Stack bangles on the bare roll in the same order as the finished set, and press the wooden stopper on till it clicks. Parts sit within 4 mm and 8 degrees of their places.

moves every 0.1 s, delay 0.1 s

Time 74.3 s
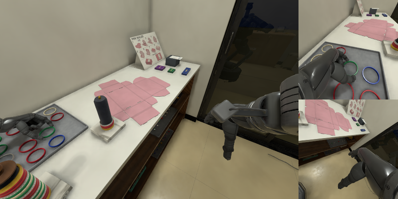C537 R546569304500600500499500600096t515488623i521606624m504606625r487607622l472604602e619552272 L381605337557582501502500400037t516489625i515419626m506457571r491460563l479461557e362560235

L522466502500503500500m500500498
L530458504500504499500t500496499i500504499e501494508
L535454505500505499500l501500499e502494511
L539453505500506499500
L542456504500506499500
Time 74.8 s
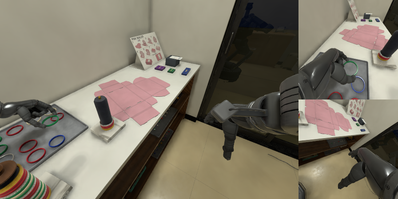C537 R546569304500600500499500600096t515488623i521606624m504606625r487607622l472604602e619552272 L394587339558581498497500400036t515489624i515419625m506457569r490459561l479460555e363558238

L544458505500505498500
L547461506500505498500
L549465506500505498500
L552469506500505499500
L553473506500505499500e513494531
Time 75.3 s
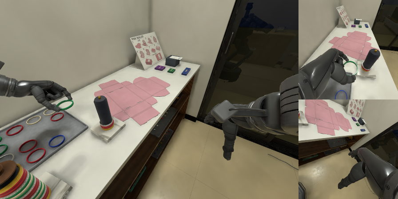C537 R546569304500600500499500600096t515488623i521606624m504606625r487607622l472604602e619552272 L417568342560580492488500401036t515489624i515419625m506457569r490459561l479460555e366557249

L554476507500506499500e515492532
L554479507500506498500
L548484506500505499500
L539491504501504499500
L527496502
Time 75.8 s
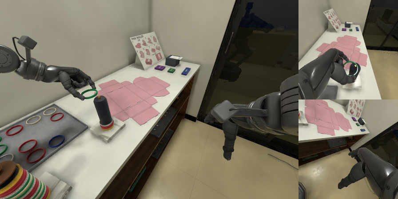C537 R546569303500600500499500600096t515488623i521606624m504606625r487607622l472604602e618551271 L442558345560579486478500402036t515489624i515419625m506457569r490459561l479460555e373554264

L516499501500501499500
L508499500
hold
hold
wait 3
L499500499
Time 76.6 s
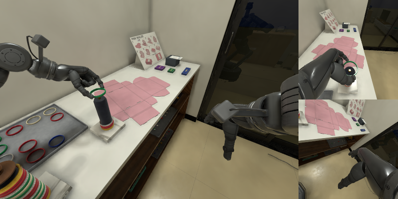C537 R546569303500600500499500600096t515488623i521606624m504606625r487607622l472604602e619551271 L448558346561578486477500403036t515489624i515419625m506457569r490459561l479460555e376554268

hold
hold
hold
L500507498t501495500r500500499
L501516498
L501521498
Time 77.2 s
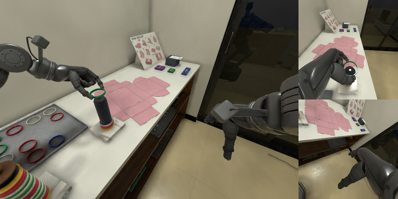C537 R546569303500600500499500600096t515488623i521606624m504606625r487607622l472604602e619551271 L447559346561578486477500403036t516489624i515419625m506457569r490459561l479460555e375555268

L500519499
L499519499
L500519499
L500522499
L500526499
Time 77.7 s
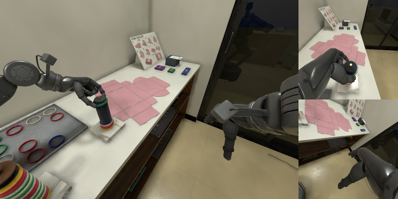C537 R546569303500600500499500600096t515488623i521606624m504606625r487607622l472604602e619551271 L447570346561578486477500403036t516489624i515419625m506457569r490459560l479460555e374559265

L500530499e497508494
L500533499t499495500i501505500e498508495
L500533499t498501500i500500501m500500506r500500503l500501502
L500532498
L500527499
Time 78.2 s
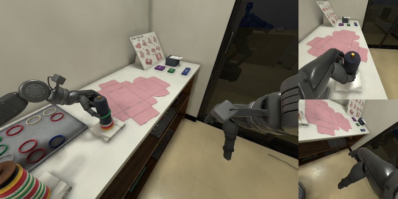C537 R546569304500600500499500600096t515488623i521606624m504606625r487607622l472604602e619551271 L447585346561578486477500403032t516486624i515420625m506457570r490459561l479460555e373564263

L501521499r500500502l500500502
L501514499r500500502
L501509498r500500502
L501504499r500500502l501500502
hold
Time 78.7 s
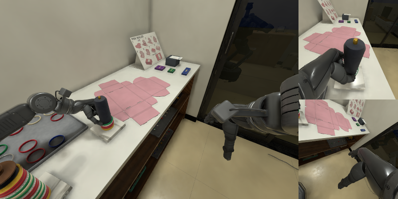C537 R546569304500600500499500600096t515488623i521606624m504606625r487607622l472604602e619551271 L447595346561578486477500403034t516487624i515419626m506457574r490459565l478461558e373567262

Li500502499
hold
hold
L500500499t497505500i500495500
L499498499t497512500i501488500
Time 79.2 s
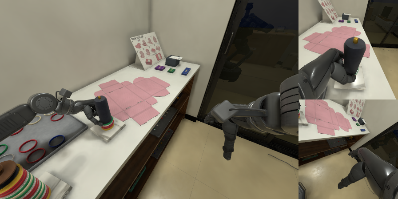C537 R546569304500600500499500600096t515488623i521606624m504606625r487607622l472604602e619552272 L447595346561578486477500403035t517488624i515419625m506457574r490459566l479461560e373568262

L497493499t497513500i501486500
L495487500t500507500i500493500
L495480500t501501500i499499500
L498475500i500502500
L500467500
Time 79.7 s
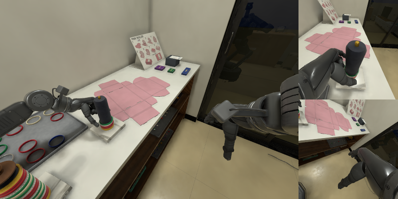C537 R546569303500600500499500600096t515488623i521606624m504606625r487607622l472604602e619551271 L446592346561578486477500403054t514500624i515406625m506457574r490459566l479461560e373566262

L501462499i500501500
L500458499e502484507
L500457499500499500500e501482505
L500457499500492500500
L498459498500485501500
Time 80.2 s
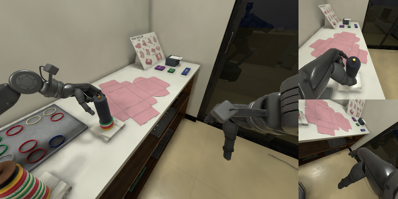C537 R546569304500600500499500600096t515488623i521606624m504606625r487607622l472604602e619551271 L445574346561578486477500403052t514499624i515408625m506457574r490459566l479461560e373560264

L488467500500481501500
L477476504500479501500
L468490507499479500500
L464500508499480500500
L462507509500480500500
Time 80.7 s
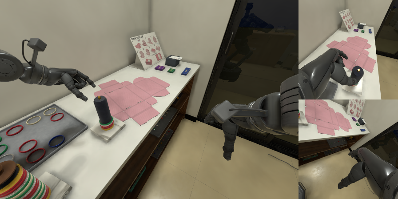C537 R546569304500600500499500600096t515488623i521606624m504606625r487607622l472604602e619552272 L437560349561579505508499400052t514499624i515408625m506457574r490459566l479461560e371553261

L463510509500480501500
L464511508500479501500
L464511507499479501500
L463511507499479501500
L464512507499480501500
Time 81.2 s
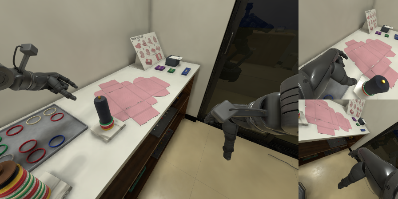C537 R546569304500600500499500600096t515488623i521606624m504606625r487607622l472604602e619552271 L419565354556579525542499409052t514499624i515408625m506457574r490459566l479461560e367554254

L464513506500479501500e497499493
L464513505500479501500
L465513504500479501500
L465515504500479501500
L465517503500479501500
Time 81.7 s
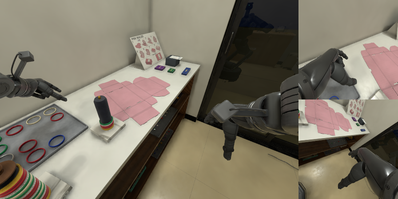C537 R546568304500600500499500600096t515488623i521606624m504606625r487607622l472604602e619551272 L400572358543580542571498430052t514499624i515408625m506457574r490459566l479461560e366554250

L466517502499480501500
L467518501499480501500
L468518501500480500500
L468519500500479501500
L468519498499479501500
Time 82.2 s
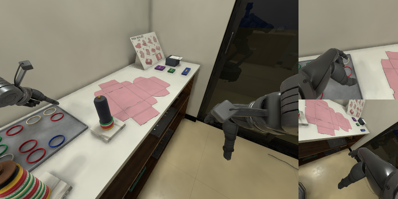C537 R546568304500600500499500600096t515488623i521606624m504606625r487607622l472604602e619551271 L382581360526581553591498459052t514499624i515408625m506457574r490459566l479461560e366557250

L468521497499479501500e503503506
L468522497500479501500e503503506
L470522496500479501500
L471523495499480501500
L472523494499480501500
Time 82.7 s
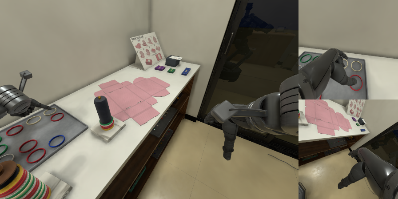C537 R546569304500600500499500600096t515488623i521606624m504606625r487607622l472604602e619552272 L365592359504581558600499493052t514499624i515408625m506457574r490459566l479461560e368559253

L474522494499480501500
L479518494500482501500
L485514495500486500500
L491508496500491500500
L496504497500495500500
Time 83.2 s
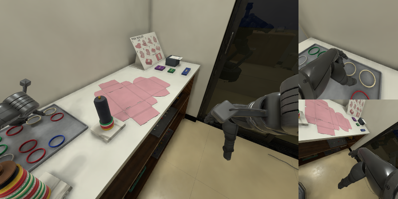C537 R546569304500600500499500600096t515488623i521606624m504606625r487607622l472604602e619552271 L352603357486582556597500524052t514499624i515408625m506457574r490459566l479461560e371563258

L499500498
L500499499
hold
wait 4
L501497499
hold
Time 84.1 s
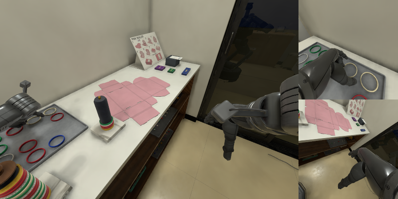C537 R546569304500600500499500600096t515488623i521606624m504606625r487607622l472604602e619552271 L351604356484582555596500528052t514499624i515408625m506457574r490459566l479461560e371564259

hold
hold
L501505499t500497500i500503500
L501511498i500504500l500500499
L501512498t500495501i500506501m500500497r500500497l500500498
L501507499t501500500i500501500m500499500r500501500l500500499
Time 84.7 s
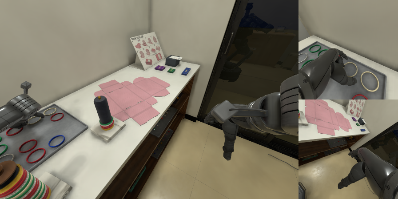C537 R546569304500600500499500600096t515488623i521606624m504606625r487607622l472604602e619552271 L351606356484582555596500528049t514497624i515410625m506457574r490459566l479461560e371564259

Lt500499500m500500501l500500501
Lr500500501
L501500499
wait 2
Lt499496499i500506500
L501501499t499496500
Lt499496500i500506500
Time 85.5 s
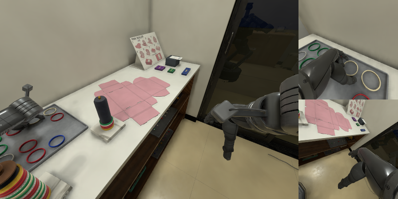C537 R546569304500600500499500600096t515488623i521606624m504606625r487607622l472604602e619552272 L351608356484582555596500528046t516495624i515412625m506457575r490460566l478461560e371565259

Lt499495500i500505500
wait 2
Lt499500500i500501500
L500500499t499496500i500505500m500500498r500500499l501500499
L500498499m500500497r500500497l501500497
L500494499i500505500m500500497
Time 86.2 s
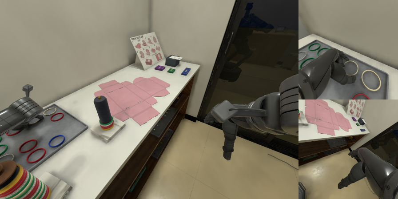C537 R546569304500600500499500600096t515488623i521606624m504606625r487607622l472604602e619552272 L351608356484582555596500528039t516491624i516417625m506457574r490460566l479461560e371565259

L501489499t499496500i500505500m500500497r500500497l500500497
L502484499
L507483498500504500500t501495500m500500497r500499498l500499498e497492497
L512482497500508500500e494490491
L518478497501514500500
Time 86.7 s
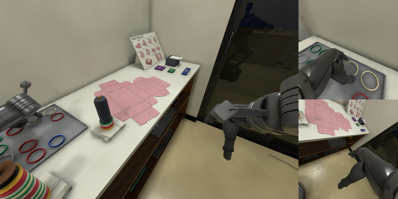C537 R546569304500600500499500600096t515488623i521606624m504606625r487607622l472604602e619551271 L352604356485582555596500527037t515490624i515419625m506456570r490460562l479461556e371563258

L522475497501517499500
L525473496501520499500
L526474496500520499500
L527475496501520500500
L527476497501520500500
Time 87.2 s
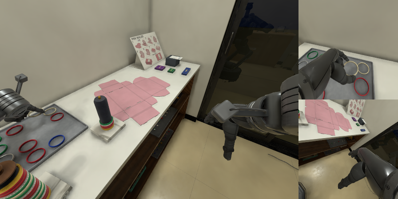C537 R546568304500600500499500600096t515488623i521606624m504606625r487607622l472604602e619551272 L363593354502582558600499498037t516490624i515419625m506456568r490459561l479460555e366559250

L528476496501520499500
L528477496500520499500
L528477497500520499500
L529478497501520500500
L530479497501520499500
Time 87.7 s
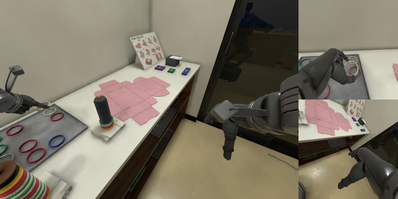C537 R546568304500600500499500600096t515488623i521606624m504606625r487607622l472604602e619551272 L377582353522581554594498465037t516490624i515419625m506456568r490459561l479460555e364556244

L531481496501520499500
L531481496501520499500
L531482497501520500500
L532483497501520500500
L533484497500520499500e501495504
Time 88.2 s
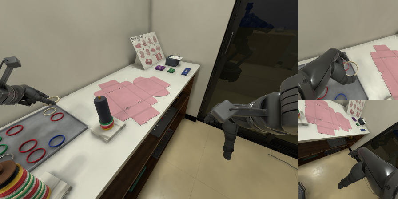C537 R546569304500600500499500600096t515488623i521606624m504606625r487607622l472604602e619551272 L393573351540580545576498436037t516490624i515419625m506456568r490459561l479460555e364555243

L533485497500520499500
L533486497501520499500
L534488497501520500500
L535488497501520500500
L535487497501520499500
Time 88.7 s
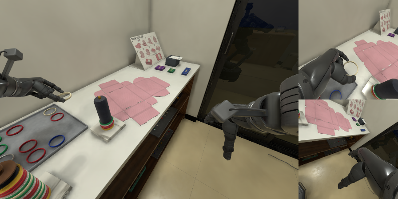C537 R546569304500600500499500600096t515488623i521606624m504606625r487607622l472604602e619552272 L410566350553580529550498413037t516490624i515419625m506456568r490459561l479460555e365553246

L535488497500520499500
L534488497500520499500
L535489498501520499500
L536490497501520499500
L536491497501520500500e511498522
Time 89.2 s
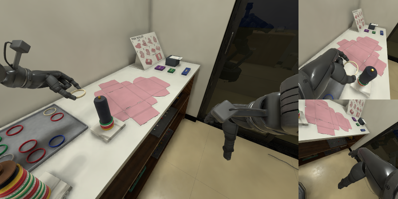C537 R546569304500600500499500600096t515488623i521606624m504606625r487607622l472604602e619552272 L427561348561579510517499402037t516490624i515419625m506456568r490459561l479460555e368554255

L535493497501520500500
L534494497501519500500
L528497498500516499500
L521499498500513499500
L513500499500508499500
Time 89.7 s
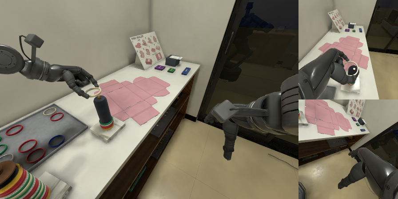C537 R546568303500600500499500600096t515488623i521606624m504606625r487607622l472604602e619551271 L444558346561579491485500401037t516490624i515419625m506456568r490459561l479460555e374553265

L507500498500504500500
hold
hold
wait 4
L500500499
hold
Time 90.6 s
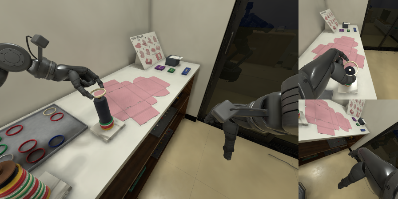C537 R546568303500600500499500600096t515488623i521606624m504606625r487607622l472604602e619551271 L448558346561578486477500403037t516490624i515419625m506456568r490459561l479460555e376554268

L500499499
hold
hold
L500507499
L500516500
L500521500
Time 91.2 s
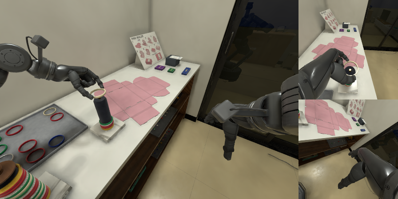C537 R546568303500600500499500600096t515488623i521606624m504606625r487607622l472604602e619551271 L447559346561578486477500403037t516490624i515419625m506456568r490459561l479460555e375555268

L500519499
L500520499
L500523499t502495500i500504500
L500528499e497508494
L500532499e497509493
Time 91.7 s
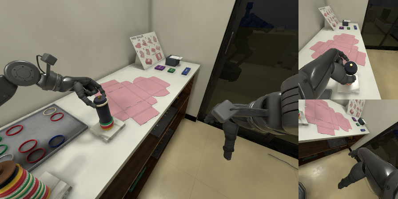C537 R546568303500600500499500600096t515488623i521606624m504606625r487607622l472604602e619551271 L447570346561578486477500403037t516490624i515419625m506456568r490459561l479460555e374559265

L500535499e498511494
L501537499e498513494
L501533499t499496500
L500526499
L500518499
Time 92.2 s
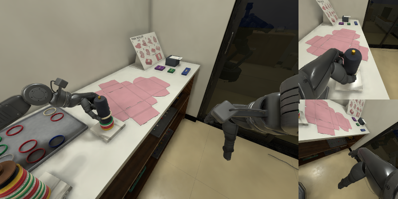C537 R546569304500600500499500600096t515488623i521606624m504606625r487607622l472604602e619552271 L447588346561578485477500403037t517490625i515419626m506456568r490459561l479460555e373564263

L500511499
L500505499
hold
hold
hold
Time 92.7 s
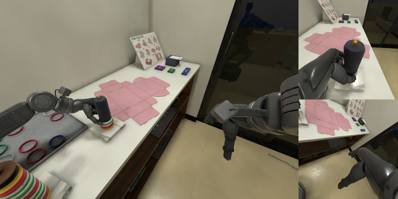C537 R546569304500600500499500600096t515488623i521606624m504606625r487607622l472604602e619551271 L447594346561578486477500403037t517490625i515419626m506456568r490459561l479460555e373567262

L500498499t500498500i500502500
L499497499t499500500i500501500
L496493500t500501500i500499500
L494487501t500502500i500498500
L495476501t500503500i500497500
L498465500t500507500i500491500m500500503r500500502l500500502
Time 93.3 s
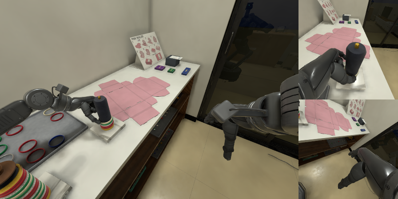C537 R546569304500600500499500600096t515488623i521606624m504606625r487607622l472604602e619551271 L446591347561578486477500403039t516491625i515417626m506456568r490459561l479460555e373566262

L500452499501501500500t499507500i500491500m500500504r500501503
L500444499500500500500m500500504e502480507
L497441497500497500500m500500503r500500502l500500502e502476507
L490446495500493501500r500500502
L472466489500491501500
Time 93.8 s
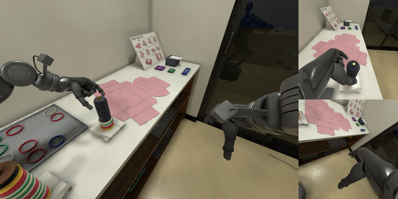C537 R546569304500600500499500600096t515488623i521606624m504606625r487607622l472604602e619551271 L444566346561578487479500402051t515499625i515408626m506457573r490460564l478460558e373558264

L455488483500490501500
L445507480500491501500r500500501l500501501
L443513480500491501500
L444516481500491501500
L446515481500491501500
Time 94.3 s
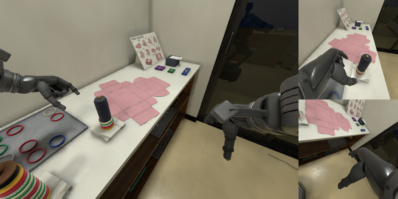C537 R546569304500600500499500600096t515488623i521606624m504606625r487607622l472604602e619552272 L421564339561579497496500400051t515499625i515408626m506457574r490460566l478461559e366555249

L447515481500491501500l501500500
L446516480500491501500
L446517480499491501500
L446518481499491501500
L447520481500490501500
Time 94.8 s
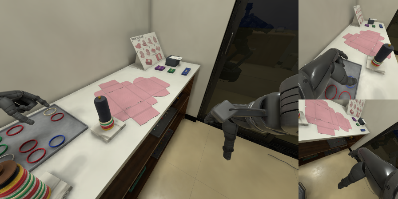C537 R546569304500600500499500600096t515488623i521606624m504606625r487607622l472604602e619552272 L394573330559580507512500401051t515499625i515408626m506457574r490460566l479461559e361553228

L448521481500490501500
L448523481500490501500e500495475
L450524482500491501500e501498481
L451527483500491501500e501498485
L453530483500491501500e501496489
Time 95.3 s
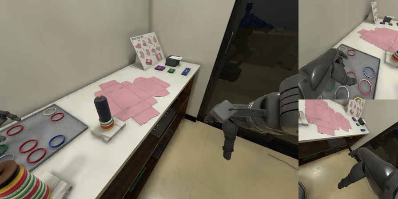C537 R546569304500600500499500600096t515488623i521606624m504606625r487607622l472604602e619552272 L367585322557581516528500404051t515499625i515408626m506457574r490460566l479461559e361549214

L456533484500490501500
L460534485500490502500
L469529488500492502500
L478523491500494501500
L488514495500496500500
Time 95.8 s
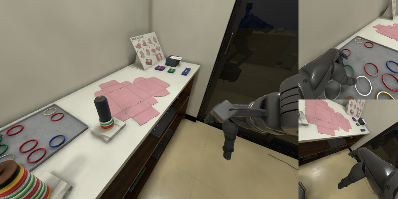C537 R546569304500600500499500600096t515488623i521606624m504606625r487607622l472604602e619552272 L347601315552582525542501409051t515499625i515408626m506457574r490460566l479461559e361548210

L494508498
hold
hold
hold
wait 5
L502504500t500499500
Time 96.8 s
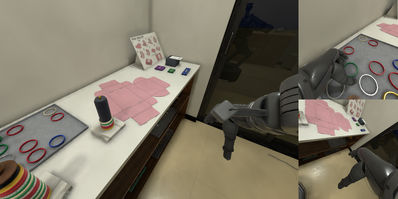C537 R546569304500600500499500600096t515488623i521606624m504606625r487607622l472604602e619552272 L345604314552582526544500410051t515499625i515408626m506457574r490460566l479461559e361548211

L502510501499500500500t500496500i500504500m500500499r500500499l500500499
L502511501t500499500i500501500m500500501r499500500l500500501
L500507500t500498500i500501500l500500501
L500503499t500496500i500504500m500500499r500499498l500500499
Lt500499500i500501500m500499500r501500500l501500500
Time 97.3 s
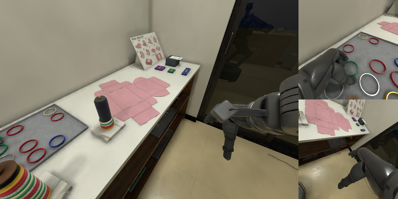C537 R546569304500600500499500600096t515488623i521606624m504606625r487607622l472604602e619552272 L345608315552582525544499410048t515497625i515410626m506457574r490460566l479461560e361549212

Lt499496500i500504500m500500498r500500498l500500499
Lt499496500i500504500m500500497r500500498l500500498
Lr500500497
Lt499496500i500504500m500500497r500500497l500500498
L502501500t499496500i500504500m500500498r500499498l500499498
Lt499496500m500500498
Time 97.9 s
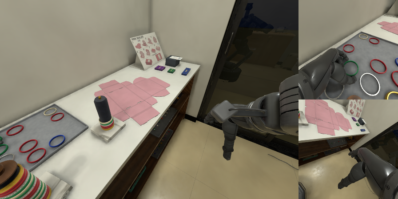C537 R546569304500600500499500600096t515488623i521606624m504606625r487607622l472604602e619552272 L345608315552582525544500410043t516493625i516414625m506456570r490460562l478461556e361549212

Lt499495500i500504500r500499499
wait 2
Lt498496500i499504500
hold
L502500500
L501497499
L501493499t499496500i500504500
L501487499
L506481501t501496500i500504500
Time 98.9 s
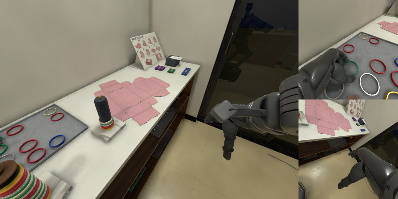C537 R546569304500600500499500600096t515488623i521606624m504606625r487607622l472604602e619552272 L345608314552582525544499410037t515489625i515418625m506456568r490459561l478460555e361549212

L514475504500502500500
L525469507500506500500t501495500
L534464511500508500500
L541462513500510499500
L545464515500510499500
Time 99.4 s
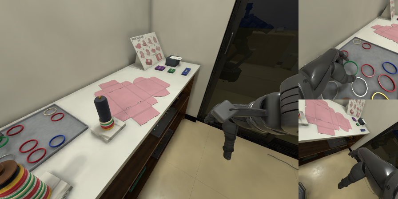C537 R546569304500600500499500600096t515488623i521606624m504606625r487607622l472604602e619552272 L353595317553582522539499408036t516488625i515418626m506456568r490459561l478460555e361547211

L547466515500510499500
L550468515501510499500
L551472515501510499500
L552474516500510499500
L553476517500510498500
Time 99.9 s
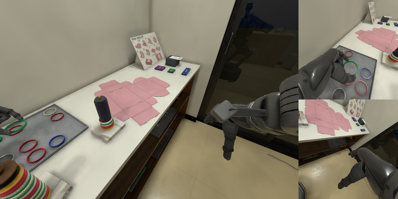C537 R546569304500600500499500600096t515488623i521606624m504606625r487607622l472604602e619552272 L377580324557581513522500403036t516488625i515418626m506456568r490459561l478460555e361549217

L554478517500510498500
L555479517501510499500
L555480517501510499500
L555481516501510499500e507505541
L555481516500510499500
